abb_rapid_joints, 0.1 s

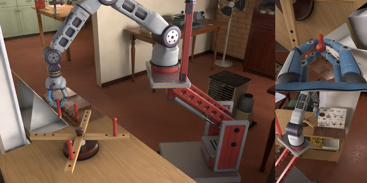R joints -25 51 89 0 40 23, 796 263 913, 0 0 -100, 100 3 0, 11, tips 19 -13 146, 18 13 146, -18 4 146, -18 -7 146. Torso joints 510. Base. Camera 471 1413 1548, -6 -89 -45, -100 6 1
MoveAbsJ [-24.8,51.0,88.7,0.0,40.3,22.9], vmax, fine, tool0;
g_MoveTo 10.5;
Set_thumb [18.6,-13.2,145.9];
Set_index [18.4,13.4,146.3];
Set_middle [-18.4,3.5,145.5];
Set_ring [-18.4,-6.8,145.7];
Set_torso [509.6];
Set_base [0.0,0.0,0.0];

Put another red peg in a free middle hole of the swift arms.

MoveAbsJ [-27.5,52.8,83.2,0.0,44.1,34.1], vmax, fine, tool0;
g_MoveTo 0.0;
Set_thumb [18.6,1.8,139.0];
Set_index [18.4,-8.4,135.5];
Set_middle [-18.4,-17.3,133.6];
Set_ring [-18.4,14.1,134.7];
Set_base [-0.2,0.2,0.0];
